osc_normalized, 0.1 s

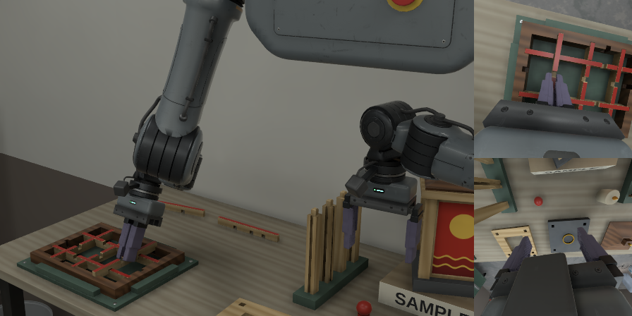R 121 16 178, 0 0 -100, 0 -100 0, 94. L 94 539 42, -44 5 -90, 12 99 0, 8. Base. Camera -860 -285 660, 82 48 -31, 51 -86 0

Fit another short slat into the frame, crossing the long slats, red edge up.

[0.000, 0.000, 0.000, 0.000, 0.000, 0.000, -1.00, -0.008, 0.001, -0.001, 0.000, 0.000, 0.000, 1.00, 0.000, 0.000, 0.000]
